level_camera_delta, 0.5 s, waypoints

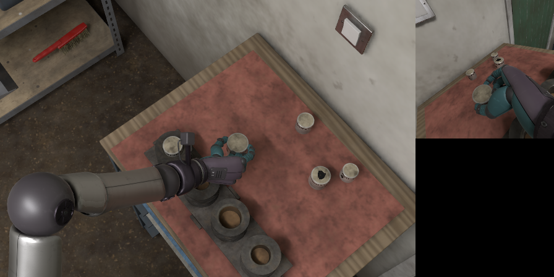R 62 1214 505, 27 57 77, 94 0 -33, 29, tips 15 16 124, 14 77 125, 6 43 66, -10 40 59, -21 40 54. Camera 1329, -1 92 39, 100 1 0

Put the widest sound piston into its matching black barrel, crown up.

R485468368500505500485t502520496i502481496m500501497r499502498l500501498
